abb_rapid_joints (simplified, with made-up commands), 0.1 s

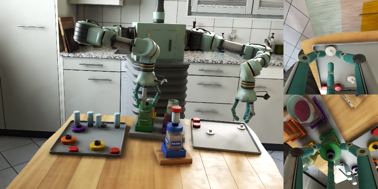R joints 98 34 -105 108 -114 95 -57, 453 -147 141, 0 -1 -100, 18 -98 1, 56, tips 0 -36 146, 31 18 147, -31 18 146. L joints 73 58 -85 105 -132 101 25, 443 331 59, 0 0 -100, 99 16 0, 33, tips 0 24 146, 21 -12 147, -22 -12 147. Torso joints 333. Base. Camera 1587 -380 525, -94 18 -28, 18 98 4
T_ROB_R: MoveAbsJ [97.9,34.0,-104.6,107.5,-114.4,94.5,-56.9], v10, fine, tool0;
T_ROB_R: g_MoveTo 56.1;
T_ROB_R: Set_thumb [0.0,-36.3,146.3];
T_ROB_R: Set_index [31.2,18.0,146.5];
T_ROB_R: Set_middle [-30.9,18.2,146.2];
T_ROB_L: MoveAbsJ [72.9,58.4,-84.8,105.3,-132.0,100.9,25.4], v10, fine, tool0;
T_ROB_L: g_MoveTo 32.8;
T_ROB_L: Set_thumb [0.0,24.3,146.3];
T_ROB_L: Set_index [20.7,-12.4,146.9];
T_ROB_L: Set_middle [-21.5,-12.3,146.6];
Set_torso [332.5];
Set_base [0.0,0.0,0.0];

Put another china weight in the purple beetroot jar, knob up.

T_ROB_R: MoveAbsJ [96.4,34.2,-102.5,107.4,-116.1,96.5,-39.9], v100, fine, tool0;
T_ROB_R: g_MoveTo 38.0;
T_ROB_R: Set_thumb [0.0,-21.5,141.8];
T_ROB_R: Set_index [12.5,7.0,139.5];
T_ROB_R: Set_middle [-13.0,7.3,139.2];
T_ROB_L: MoveAbsJ [71.5,58.0,-84.9,104.9,-132.5,99.6,26.1], v60, fine, tool0;
T_ROB_L: g_MoveTo 3.4;
T_ROB_L: Set_thumb [0.0,16.1,143.3];
T_ROB_L: Set_index [10.1,-5.8,141.0];
T_ROB_L: Set_middle [-10.7,-5.9,141.4];
Set_base [0.1,0.0,0.0];
